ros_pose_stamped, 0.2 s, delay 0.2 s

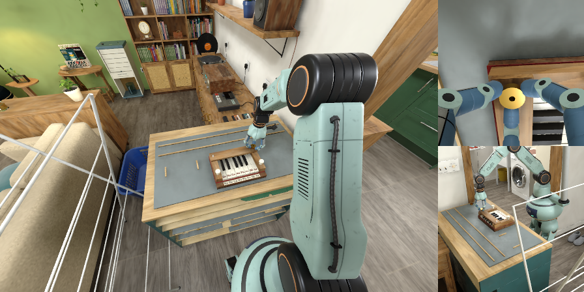R 507 -120 92, 0 0 -100, -84 54 0, 24, tips 0 -19 146, 18 10 146, -17 10 146. Base. Head -14 49. Camera 45 191 687, 64 -16 -75, -25 -97 0
pose: {position: {x: 0.5075, y: -0.1204, z: 0.0922}, orientation: {x: 0.481, y: -0.876, z: 0.002, w: 0.000}}
gripper: {position: 0.0236}
thumb: {thumb_x: 0.0000, thumb_y: -0.0186, thumb_z: 0.1463}
index: {index_x: 0.0180, index_y: 0.0101, index_z: 0.1463}
middle: {middle_x: -0.0173, middle_y: 0.0104, middle_z: 0.1463}
base: {forward: 0.0000, left: 0.0000, turn_left: 0.000}
head: {pan: -0.250, tilt: 0.851}

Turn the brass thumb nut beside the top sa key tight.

pose: {position: {x: 0.5070, y: -0.1204, z: 0.0920}, orientation: {x: 0.195, y: -0.981, z: 0.002, w: 0.000}}
gripper: {position: 0.0075}
thumb: {thumb_x: 0.0000, thumb_y: -0.0106, thumb_z: 0.1423}
index: {index_x: 0.0060, index_y: 0.0031, index_z: 0.1403}
middle: {middle_x: -0.0063, middle_y: 0.0034, middle_z: 0.1403}
base: {forward: 0.0001, left: 0.0000, turn_left: 0.000}
